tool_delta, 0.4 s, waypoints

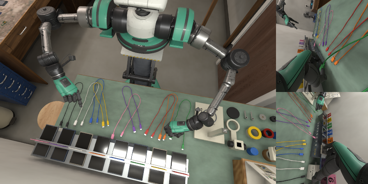R -340 672 270, -23 93 -30, 80 0 -60, 72, tips 15 -12 123, 15 105 124, 6 44 74, -10 40 66, -22 38 60. L 181 821 107, -22 83 -52, 93 3 -36, 5, tips 18 -33 106, 18 -59 108, 7 -46 62, -10 -43 55, -22 -42 50. Base. Camera 909, 0 91 42, 100 0 0

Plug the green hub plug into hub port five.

R500500500500500500499t500500500i500500501m500500500r500500501l500500500 L505395457498504499495t499496498i501507497m500500501r500500500l500500500
